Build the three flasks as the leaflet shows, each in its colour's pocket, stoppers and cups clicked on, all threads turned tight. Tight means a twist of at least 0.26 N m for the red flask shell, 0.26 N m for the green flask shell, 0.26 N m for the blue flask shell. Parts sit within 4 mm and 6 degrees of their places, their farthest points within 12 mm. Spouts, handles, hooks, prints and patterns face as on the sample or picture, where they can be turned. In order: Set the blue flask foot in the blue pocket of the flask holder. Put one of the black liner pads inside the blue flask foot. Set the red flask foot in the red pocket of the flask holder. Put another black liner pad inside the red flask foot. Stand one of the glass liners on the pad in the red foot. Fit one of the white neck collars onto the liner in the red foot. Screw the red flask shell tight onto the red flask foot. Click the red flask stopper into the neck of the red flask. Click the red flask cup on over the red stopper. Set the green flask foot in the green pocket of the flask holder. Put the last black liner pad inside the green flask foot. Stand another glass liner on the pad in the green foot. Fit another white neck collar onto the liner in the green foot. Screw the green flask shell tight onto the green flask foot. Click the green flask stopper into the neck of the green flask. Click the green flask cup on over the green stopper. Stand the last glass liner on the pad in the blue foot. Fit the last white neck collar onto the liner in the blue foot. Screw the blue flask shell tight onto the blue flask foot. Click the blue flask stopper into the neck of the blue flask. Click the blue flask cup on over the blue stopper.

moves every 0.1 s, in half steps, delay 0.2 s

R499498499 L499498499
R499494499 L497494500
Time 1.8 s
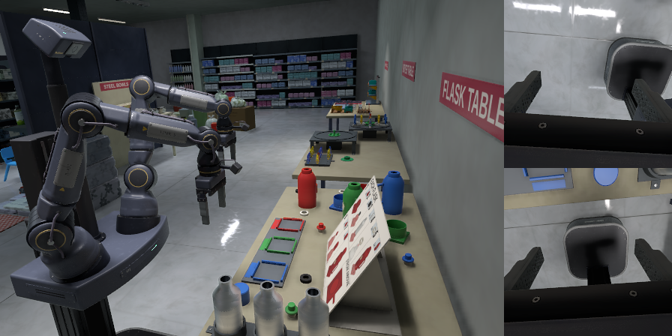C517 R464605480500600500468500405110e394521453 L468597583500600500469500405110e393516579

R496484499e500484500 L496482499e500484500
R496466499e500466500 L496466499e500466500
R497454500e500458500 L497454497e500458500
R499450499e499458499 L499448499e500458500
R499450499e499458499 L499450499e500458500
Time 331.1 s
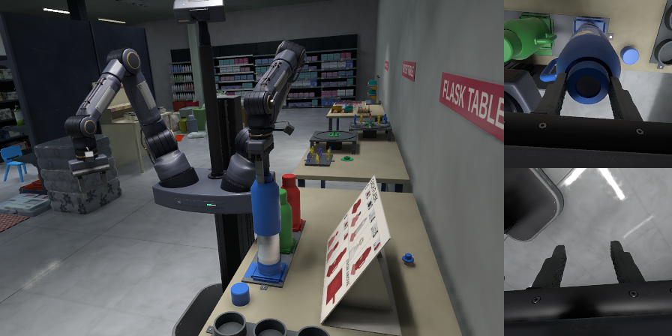C517 R362595510500600500420500441053e383490569 L503589492501600501467501406049e530493554

L500576503
L500556503
L500536503
L500516503
L500504503
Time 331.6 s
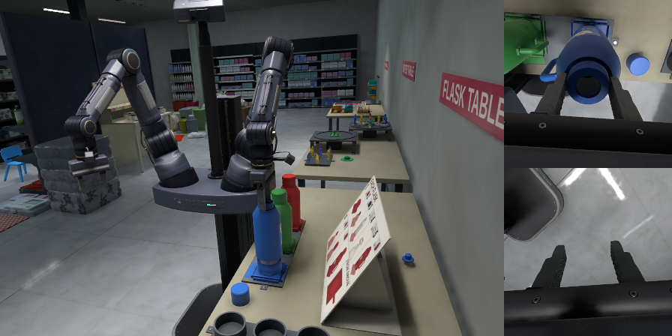C517 R362595510500600500420500441053e383490569 L502608492501600501467501406049e520491541

hold
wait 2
L500502503
L499506504
L499510504
L499510501
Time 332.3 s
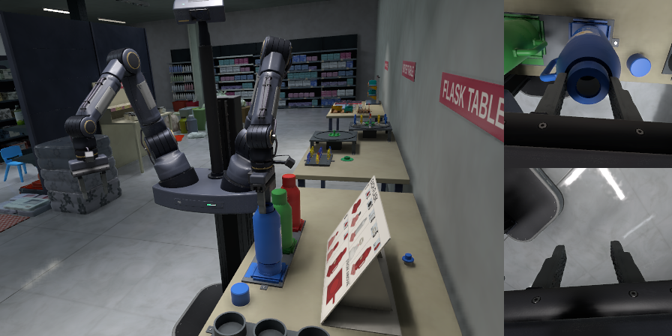C517 R362595510500600500420500441053e383490569 L502609493501600501467501406049e519491539

L500510500
L501510501
L501510501
L500508503
L500508503
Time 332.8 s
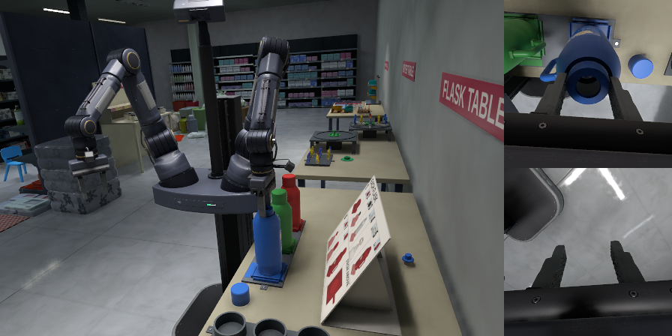C517 R362595510500600500420500441053e383490569 L502612493501600501467501406049e516491536

L500510503
L500510503
L499510501
L500510503
L501510501
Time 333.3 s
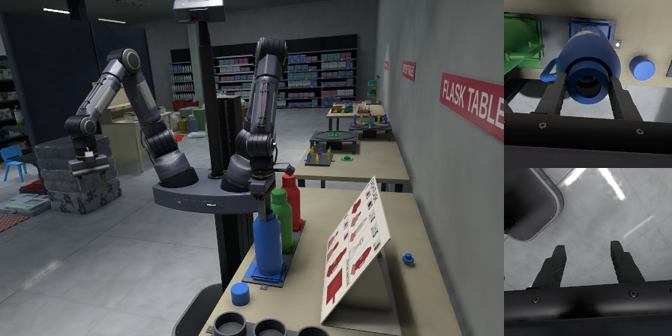C517 R362595510500600500420500441053e383490569 L502615493501600501467501406049e514491532

L501508501
L500508503e484502485
L499506501e486500489
L499502501
hold
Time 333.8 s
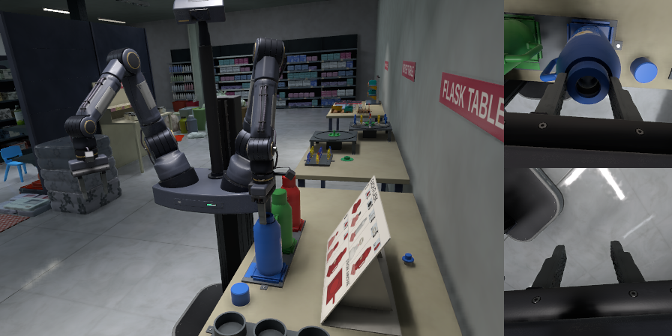C517 R362595510500600500420500441053e383490569 L502618493501600501467501406049e511491529

hold
L499494501500494503500
L499490501499486501500
L499488501499490501500
L499488501
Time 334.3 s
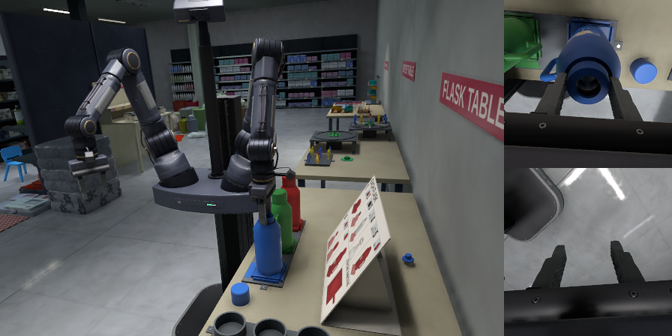C517 R362595510500600500420500441053e383490569 L502618493501600501472501404049e512491530

hold
hold
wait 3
L500500503
hold
hold
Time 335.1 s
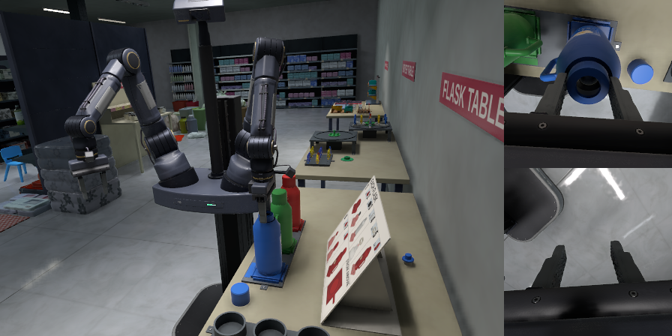C517 R362595510500600500420500441053e383490569 L502617492500600500473500404049e512491531

hold
L500498503500516503500
L500498503500540503500
L499498501499570501500
L499498501500596500500
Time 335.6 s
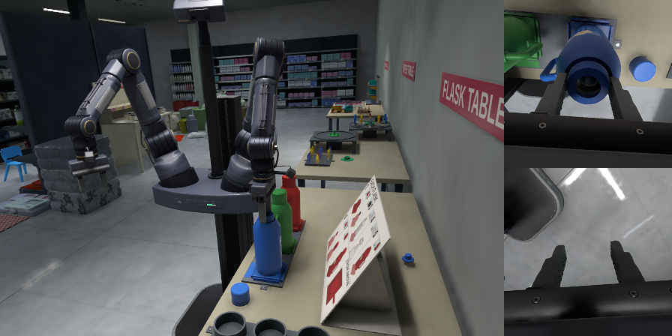C517 R362595510500600500420500441053e383490569 L502617493500600500460500408049e513491531

L499498501501606501500
L499498501500610503500
L499498501500610503500
L497498503500606503500
L497498503500582503500
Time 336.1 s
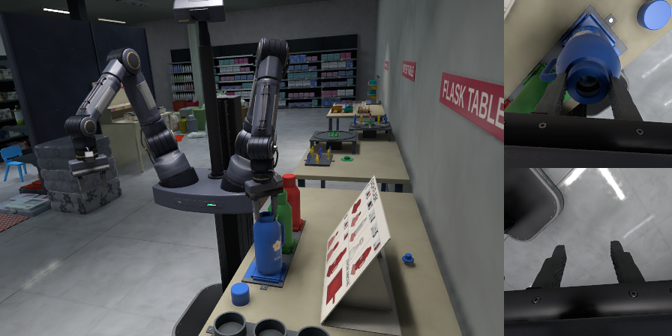C517 R362595510500600500420500441053e383490569 L503617492501600500402501481049e516492531

L497498503500554503500
L497498503500526503500
L497500503500508503500
L497504503
L497506503
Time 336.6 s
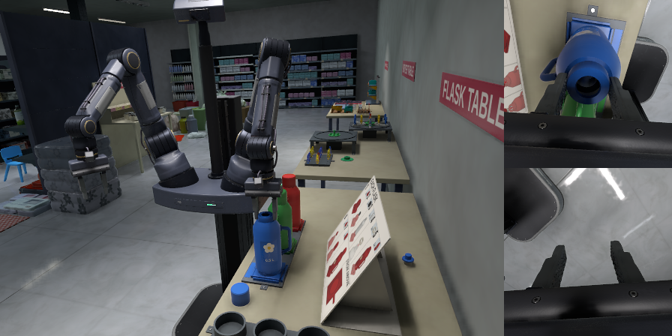C517 R362595510500600500420500441053e383490569 L503617493501600500403501526049e517492531

L497508503
L497508503
hold
L499504501500500503500
hold
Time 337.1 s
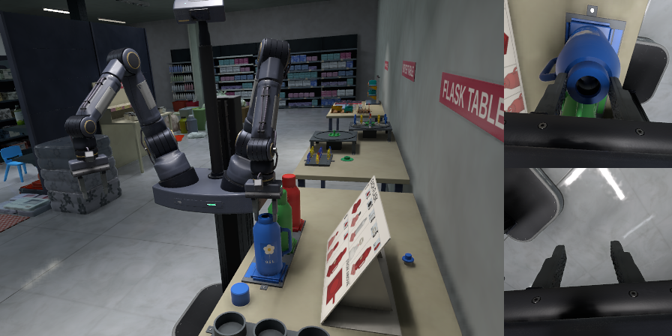C517 R362595510500600500420500441053e383490569 L503618493501600500403501526049e516492530

hold
L497502503500528503500
L499502501500558503500
L499502501500584503500
L499502501500602503500
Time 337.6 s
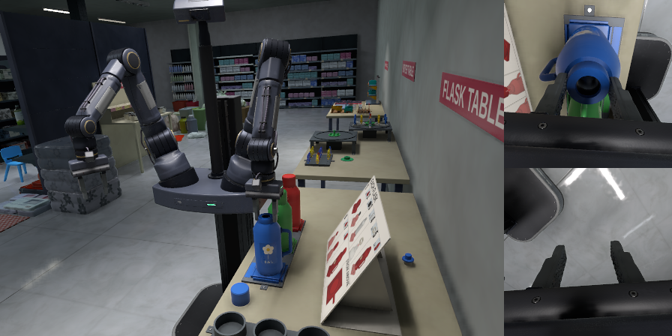C517 R362595510500600500420500441053e383490569 L503618493501600500411501545049e517493530

L499502501500608503500
L499502501501610501500
L497502503501612501500
L497502503500610503500
L497502503500612503500
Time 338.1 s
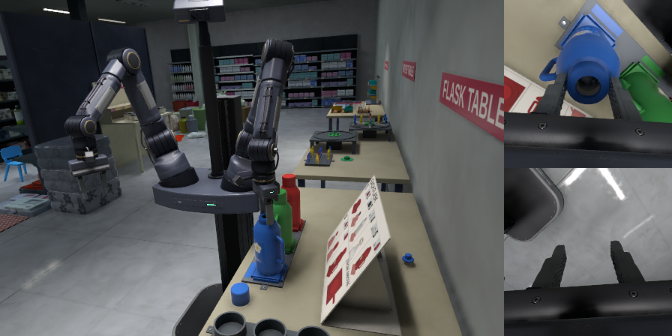C517 R362595510500600500420500441053e383490569 L503618492501600500489500599049e520493530

L497502503501610501500
L497502503501610501500
L499502504501610501500
L499502504501610501500
L499502504501608501500
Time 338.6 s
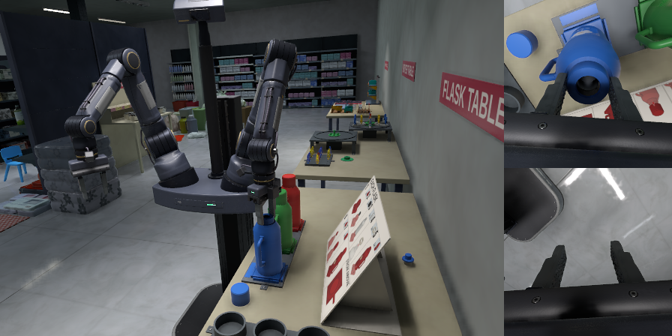C517 R362595510500600500420500441053e383490569 L503619492501600499580500560049e522494530

L499502504501594501500
L499502504501570501500
L499502504501542501500
hold
hold
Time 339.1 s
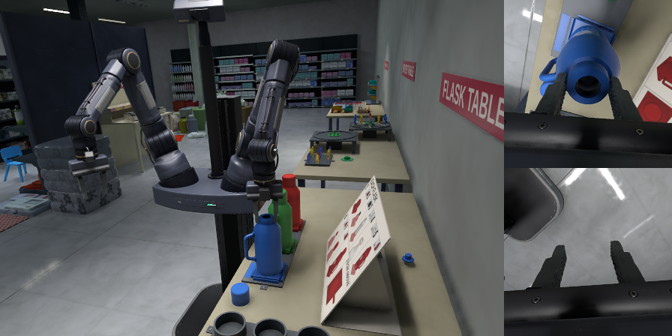C517 R362595510500600500420500441053e383490569 L503619492500600499599500490049e524495530

hold
L500498503500500500500
hold
hold
hold
L500498503500500500513
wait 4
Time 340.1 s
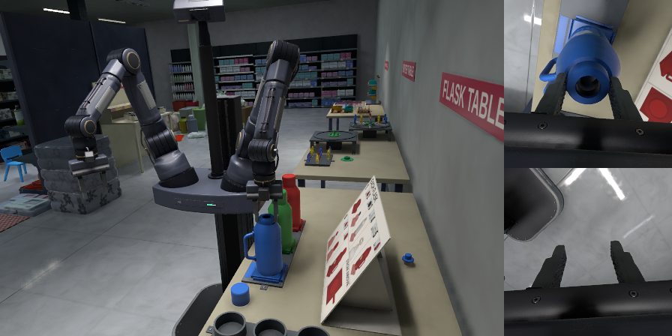C517 R362595510500600500420500441053e383490569 L503619492500600499599500489062e524495530

L500500500
L499500501500488500500
L499500504500462500500
L500500506500434500500
L500498503500408500500
L500498503500396500500
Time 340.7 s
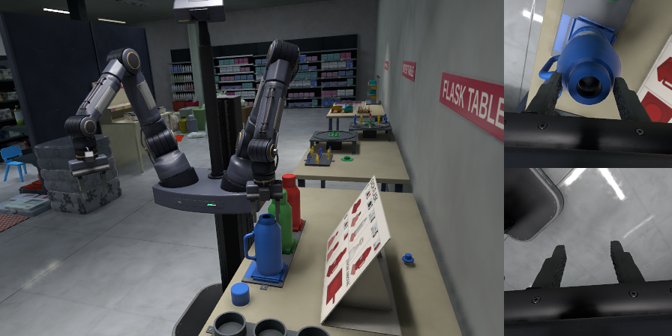C517 R362595510500600500420500441053e383490569 L503619492500600500600500508062e523495530

L500498503500390500500
L500498503500390500500
L500498500500390500500
L500498500500390500500
L500500503500392500500
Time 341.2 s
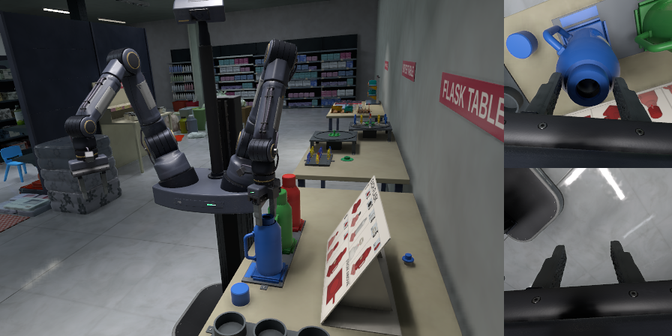C517 R362595510500600500420500441053e383490569 L503619492500600500548500588062e521494530

L500500503500392497500
L500498503501390499500
L500498503500390500500
L500500503499392499500
L500500503499392499500
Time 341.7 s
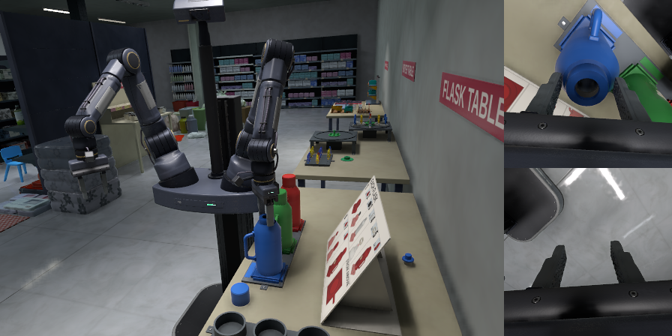C517 R362595510500600500420500441053e383490569 L503619492500600500449500586062e519493529

L501498501500392500500
L501498501500388500500
L500500503500392500500
L499500501500390500500
L500498503499388499500
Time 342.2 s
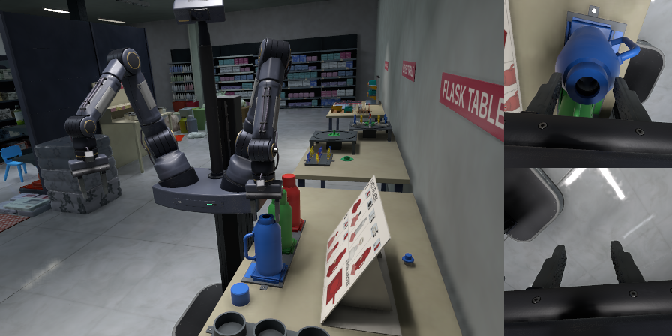C517 R362595510500600500420500441053e383490569 L503619492500600500400500501062e516493529

L500498503499390499500
L500498503500392500500
L500500500500390500500
L500500500499390499500
L500498503499392499500
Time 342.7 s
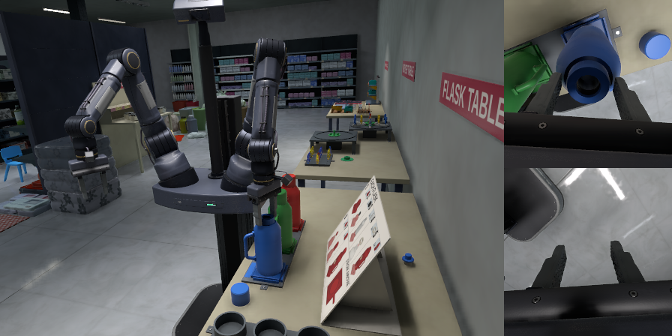C517 R362595510500600500420500441053e383490569 L503619492500600501449501414062e512492529

L500498503499390501500
L500498503499392501500
L500500503500392500500
L500500503500398497500
L500498500499414499500
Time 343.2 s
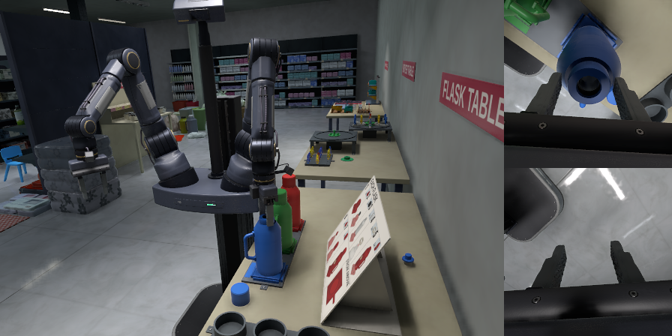C517 R362595510500600500420500441053e383490569 L503619492499600500548500412062e506491529

L500498500500436500500
L501498501500468500500
hold
L500500503
hold
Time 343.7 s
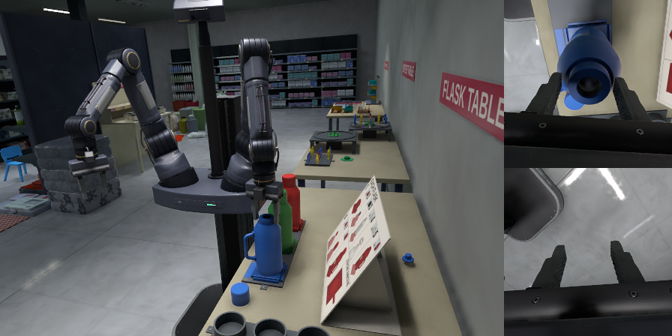C517 R362595510500600500420500441053e383490569 L503619492500600500589500454062e501490528

L500500503500500500483
hold
hold
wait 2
L500498503500500500493
L500498503500512500500
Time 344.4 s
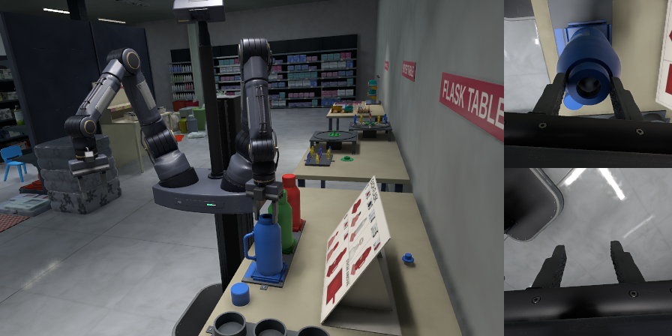C517 R362595510500600500420500441053e383490569 L503619492500600500589500454049e501490528

L500498503500536500500
L500498503500564500504
L500498503500590500500
L500498503501604501500
L501500501501608501500
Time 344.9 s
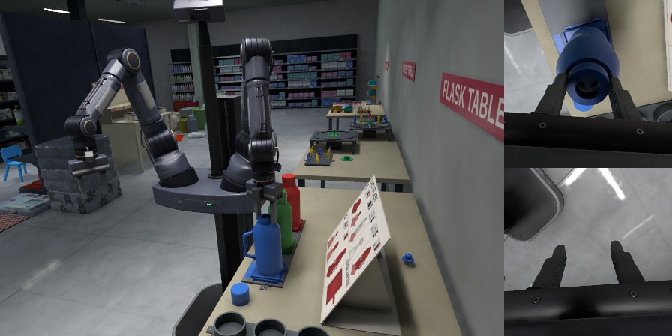C517 R362595510500600500420500441053e383490569 L503619492500600500567500426049e505491528

L500500503501608501500
L500498503500608503500
L500498503501608501500
L497498503501608501500
L497498503501610501500
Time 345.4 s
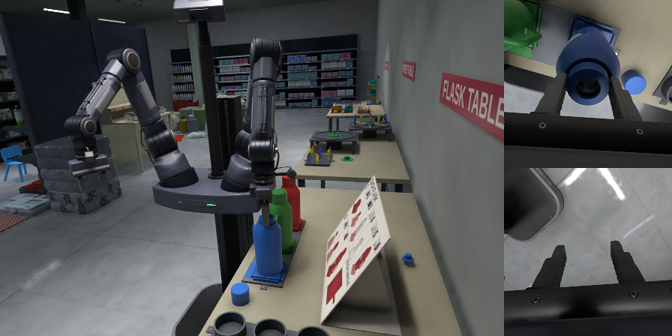C517 R362595510500600500420500441053e383490569 L503619492500600500472500404049e512492529

L500498503501608501500
L500498503501610501500
L500498503501608501500
L497498503501610501500
L497498503501610501500
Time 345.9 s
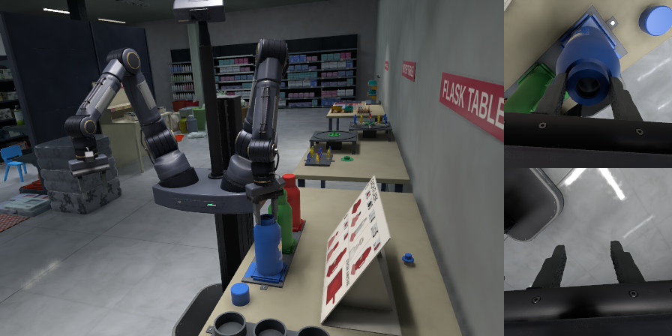C517 R362595510500600500420500441053e383490569 L503619492501600500403501475049e516493529

L499498504501608501500
L500500503501608501500
L500498503501610501500
L497498503501608501500
L497498503501608501500
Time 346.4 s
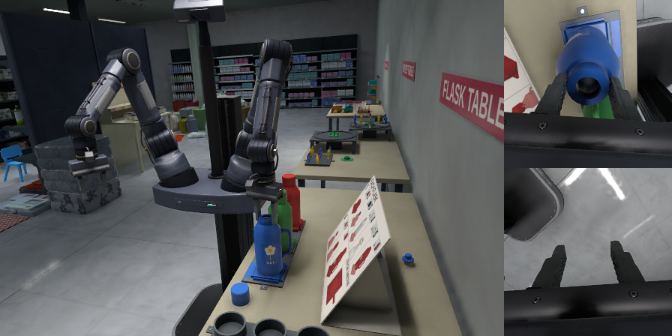C517 R362595510500600500420500441053e383490569 L503619492501600499430501571049e519493529

L497498503501612501500
L499500504501610501500
L499500504501608501500
L500498503503608500500
L499500501503608500500
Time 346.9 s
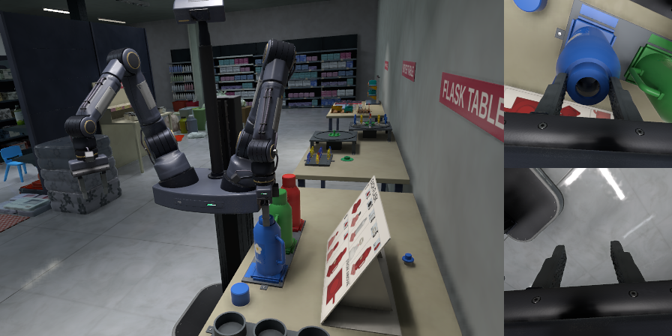C517 R362595510500600500420500441053e383490569 L503619492500600499525501597049e521494529

L500500503503612500500
L500500503501610501500
L500500503500602500500
L497498503500588500500
L499498501500562500500
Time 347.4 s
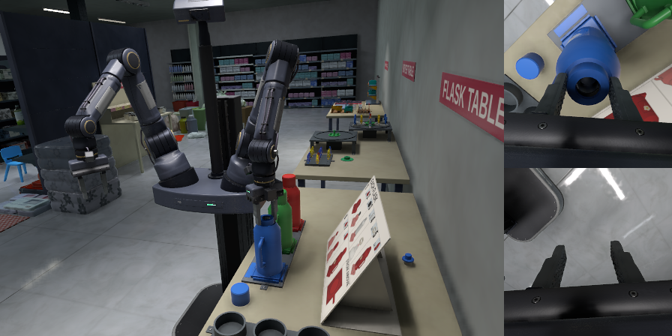C517 R362595510500600500420500441053e383490569 L503620492500600500596500529049e524495529

L500498503500532500500
hold
hold
L499498501500500500513
hold
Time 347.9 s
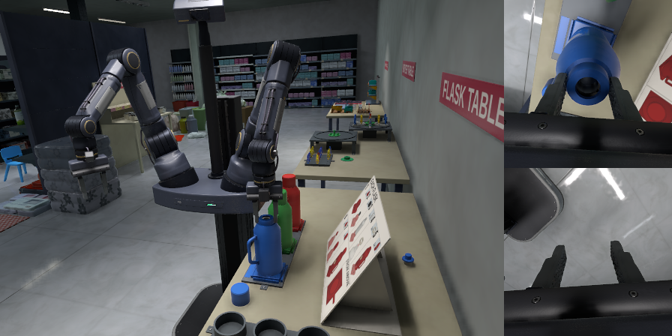C517 R362595510500600500420500441053e383490569 L503620492500600500600500492049e524495529

hold
hold
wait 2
L501500501500498500500
L501500501500478500500
L500500503500450500500
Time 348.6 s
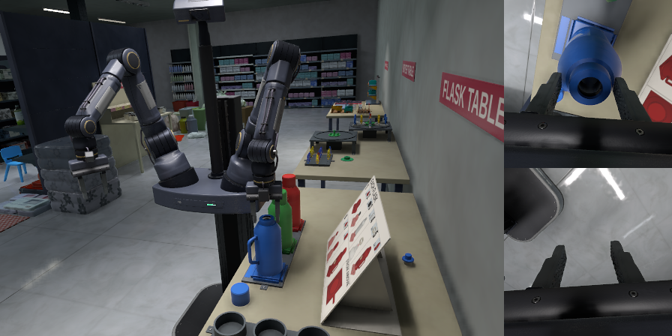C517 R362595510500600500420500441053e383490569 L503620492500600500600500492062e524495529

L500498503500422500500
L500498503500402500500
L500498503500392500500
L500498503500392500500
L501500501499390499500
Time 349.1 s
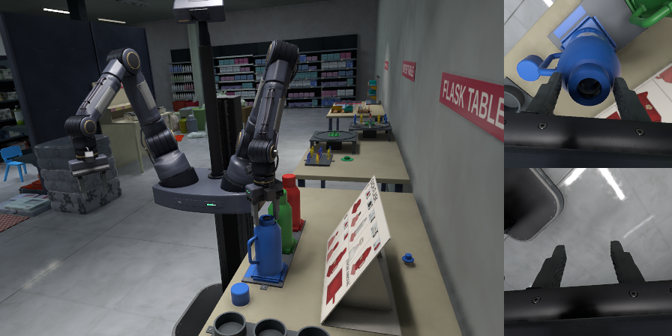C517 R362595510500600500420500441053e383490569 L503620492500600500578500562062e523495529

L501500501499390499500
L500498503500392500500
L500498503500390500500
L500498500500392500500
L499500501500390500500
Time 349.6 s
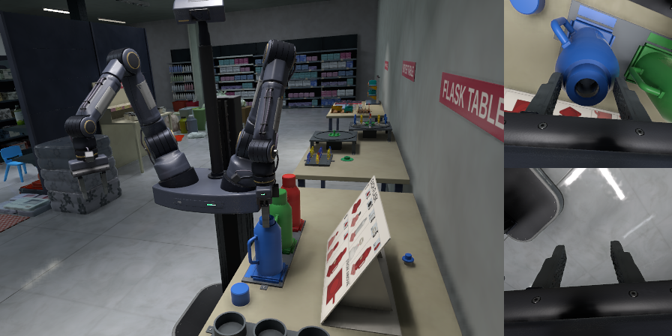C517 R362595510500600500420500441053e383490569 L503620493500600500487500599062e520494529

L500500503500390500500
L500498503500388500500
L500498503500388500500
L501500501500390500500
L500500503500390500500
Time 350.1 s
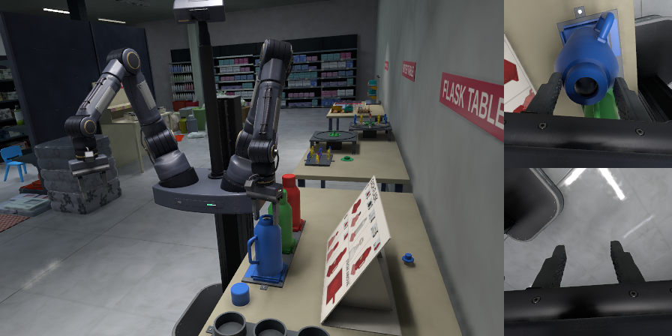C517 R362595510500600500420500441053e383490569 L503620492500600500408500540062e518493529

L499498501500390500500
L499498501500388500500
L501498501499392499500
L501498501499392499500
L500500503500392500500
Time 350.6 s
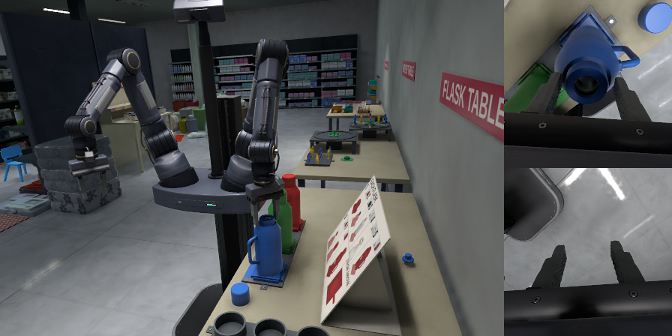C517 R362595510500600500420500441053e383490569 L503620492500600500419500441062e514492528

L500500503500390500500
L500498503500392500500
L499498501500392500500
L500498500500388500500
L501500501499390499500
